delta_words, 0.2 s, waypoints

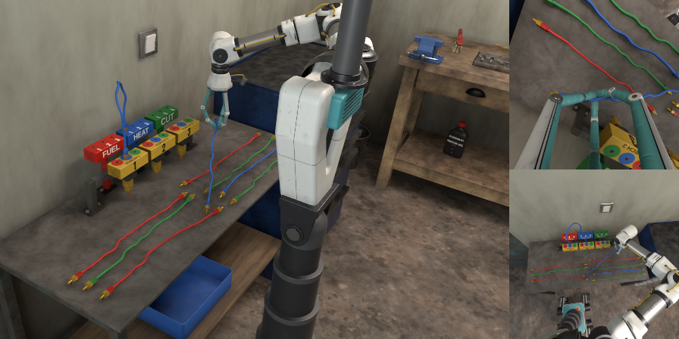R -64 813 1577, 0 100 0, -44 0 -90, 0, tips 0 -1 199, 7 5 198, -8 5 198. Base. Camera 929, 4 53 85, 100 -8 0

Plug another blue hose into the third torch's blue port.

R right 6 down 42 away 17 cw 5t500505498i497497499m503497499 B500500500
